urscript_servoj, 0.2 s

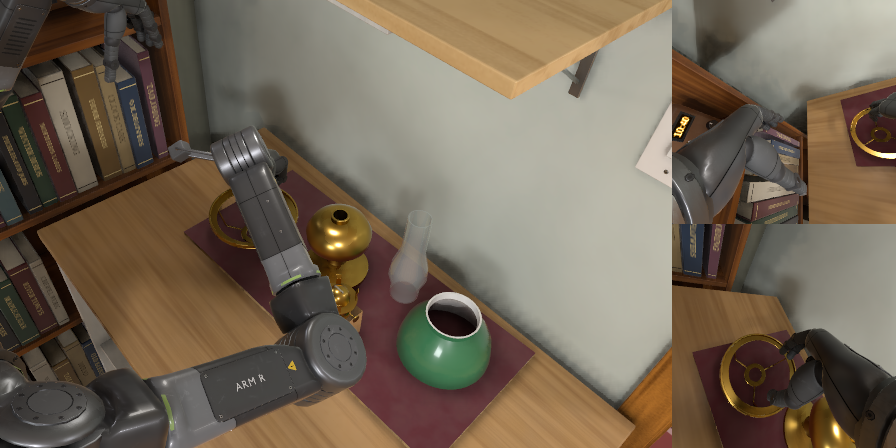R joints 64 29 -50 94 40 -79 34, 602 -119 125, 5 3 -100, 97 24 5, 60, tips 15 9 124, 24 84 125, 6 84 125, -10 40 66, -21 39 60. L joints 86 5 -30 80 26 -115 32, 599 83 351, 0 0 -100, -100 0 0, 96, tips 15 12 123, 21 -106 124, 4 -106 125, -13 -107 122, -28 -104 102. Torso joints 229. Base. Camera -61 -502 850, 66 22 -72, 38 -92 5
servoj([1.1203, 0.5028, -0.8702, 1.6451, 0.6977, -1.3806, 0.5898]) # right
rq_move(96) # right
set_thumb([0.015, 0.009, 0.124]) # right
set_index([0.024, 0.084, 0.125]) # right
set_middle([0.006, 0.084, 0.125]) # right
set_ring([-0.010, 0.040, 0.066]) # right
set_little([-0.021, 0.039, 0.060]) # right
servoj([1.5027, 0.0843, -0.5299, 1.3936, 0.4555, -2.0102, 0.5588]) # left
rq_move(0) # left
set_thumb([0.015, 0.012, 0.123]) # left
set_index([0.021, -0.106, 0.124]) # left
set_middle([0.004, -0.106, 0.125]) # left
set_ring([-0.013, -0.107, 0.122]) # left
set_little([-0.028, -0.104, 0.102]) # left
set_torso([0.229])
set_base([0.000, 0.000, 0.0000])

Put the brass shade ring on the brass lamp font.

servoj([1.1411, 0.4279, -0.9044, 1.5240, 0.6780, -1.3688, 0.5664]) # right
rq_move(95) # right
servoj([1.5026, 0.0842, -0.5294, 1.3950, 0.4559, -2.0113, 0.5594]) # left
set_base([0.000, 0.000, 0.0002])
